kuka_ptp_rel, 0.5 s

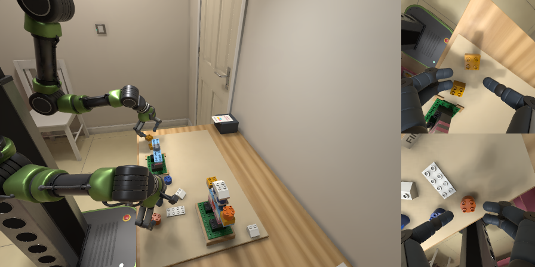R joints 19 -17 119 40 -93 104, 368 -247 50, 0 0 -100, -48 -88 0, 48, tips 0 -33 129, 12 32 131, -12 32 131. L joints -9 -26 127 -26 -71 -137, 347 222 60, -2 -1 -100, 85 53 -2, 48, tips 0 33 130, 12 -32 131, -12 -32 131. Torso joints 630. Base. Camera 409 -617 601, 21 81 -55, 97 -22 5

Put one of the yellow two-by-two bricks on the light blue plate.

R: GRIP(48.0)
L: PTP_REL {A1 1.28, A2 -0.46, A3 -0.23, A4 0.03, A5 0.96, A6 0.21}
